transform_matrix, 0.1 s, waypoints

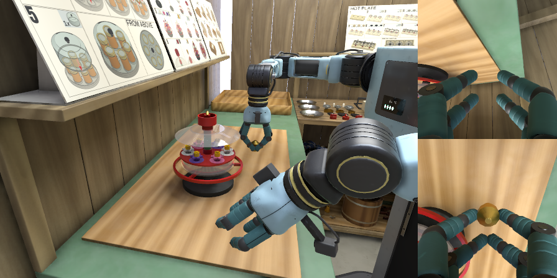R 409 -237 108, 1 1 -100, -93 37 -1, 22, tips 19 -18 131, 19 20 131, -19 7 128, -19 -7 128. L 609 151 146, 43 -52 -74, 77 64 0, 24, tips 18 20 131, 19 -20 131, -19 -20 131, -19 21 131. Base. Camera 731 470 427, -22 -91 -36, -97 23 -1
right matrix: -0.373 -0.928 0.010 0.409 -0.928 0.373 0.009 -0.237 -0.012 -0.006 -1.000 0.108; gripper: 0.022; thumb: 0.019 -0.018 0.131; index: 0.019 0.020 0.131; middle: -0.019 0.007 0.128; ring: -0.019 -0.007 0.128
left matrix: -0.472 0.769 0.430 0.609 0.567 0.639 -0.520 0.151 -0.675 -0.001 -0.738 0.146; gripper: 0.024; thumb: 0.018 0.020 0.131; index: 0.019 -0.020 0.131; middle: -0.019 -0.020 0.131; ring: -0.019 0.021 0.131
base: 0.000 0.000 0.000

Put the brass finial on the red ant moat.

right matrix: 0.343 -0.939 0.002 0.407 -0.939 -0.343 0.012 -0.240 -0.011 -0.007 -1.000 0.157; gripper: 0.008; thumb: 0.019 -0.009 0.128; index: 0.019 0.006 0.126; middle: -0.019 0.004 0.127; ring: -0.019 -0.004 0.127
left matrix: -0.472 0.769 0.431 0.609 0.567 0.639 -0.520 0.151 -0.675 -0.001 -0.738 0.146
